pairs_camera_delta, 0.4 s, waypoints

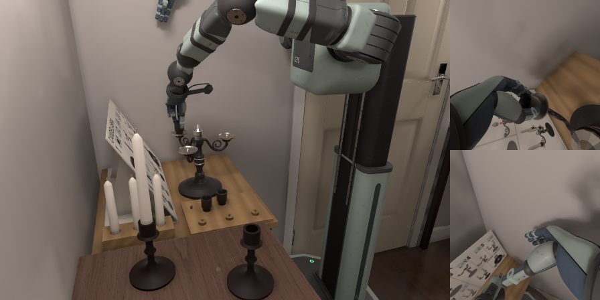R -196 -426 983, -25 97 -2, -36 -7 93, 81, tips 13 -10 103, 18 89 104, 3 90 105, -11 90 102. L -148 -84 1035, 2 93 37, 40 33 -86, 25, tips 14 -21 105, 20 -58 105, 5 -60 105, -8 -34 51. Base. Camera 515, -1 -93 -38

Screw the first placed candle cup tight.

R: position x=+0 y=+0 z=+1 rotation rx=-0.1 ry=+0.0 rz=-0.1 | L: position x=-3 y=+0 z=+1 rotation rx=+0.9 ry=+38.3 rz=+15.9 grip=-15 thumb thumb_x=-2 thumb_y=-13 thumb_z=-3 index index_x=-1 index_y=+5 index_z=-1 middle middle_x=+0 middle_y=+6 middle_z=-2 ring ring_x=+0 ring_y=-1 ring_z=-3 | base forward=+0 left=+0 turn_left=+0.0
